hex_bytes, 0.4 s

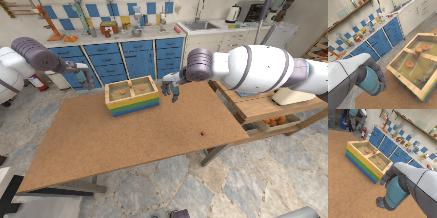R 33 410 434, -1 100 0, -56 -1 83, 42, tips 22 26 153, 30 89 154, 6 89 154. L -419 391 500, 0 100 0, 3 0 -100, 2, tips 21 -45 153, 29 -63 153, 5 -73 155. Base. Head -12 50. Camera 599, 0 77 64, 100 0 0

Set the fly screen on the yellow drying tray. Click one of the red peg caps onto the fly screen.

6724758B98027F16A8A598008008008008008008008008008867D27FA800800800FFF800800800800800800800800800800800800800800
